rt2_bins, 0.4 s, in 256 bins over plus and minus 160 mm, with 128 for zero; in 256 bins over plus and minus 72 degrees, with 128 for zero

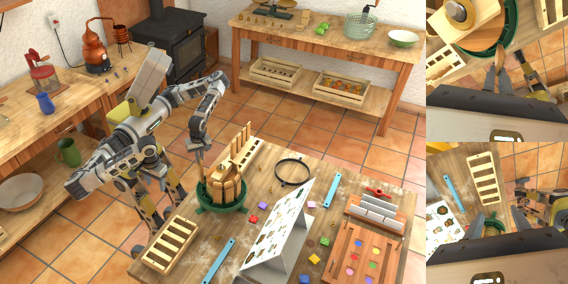R 340 -292 352, 0 0 -100, -100 0 0, 58. L 356 1 253, 0 1 -100, -66 -75 -1, 10. Base. Camera 1005 -924 1358, -39 63 -67, 86 50 -3

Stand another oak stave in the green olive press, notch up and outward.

0 128 128 128 128 128 128 120 164 70 127 127 128 160 255 128 128 128
